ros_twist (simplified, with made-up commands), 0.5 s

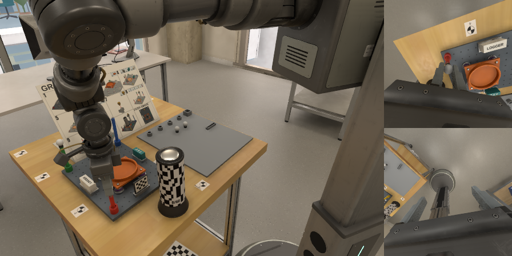R 330 -201 489, 0 0 -100, 0 -100 0, 110. L 117 650 108, 0 0 -100, 100 -2 0, 20. Base. Camera -428 604 601, 80 -28 -53, -34 -94 -1

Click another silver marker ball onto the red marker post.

right_twist: {linear: {x: 0.000, y: 0.000, z: 0.000}, angular: {x: 0.00, y: 0.00, z: 0.00}}
right_gripper: {position: 0.110}
left_twist: {linear: {x: -0.002, y: 0.001, z: -0.027}, angular: {x: 0.00, y: 0.00, z: 0.00}}
left_gripper: {position: 0.001}
cmd_vel: {linear: {x: 0.000, y: 0.000}, angular: {z: 0.000}}
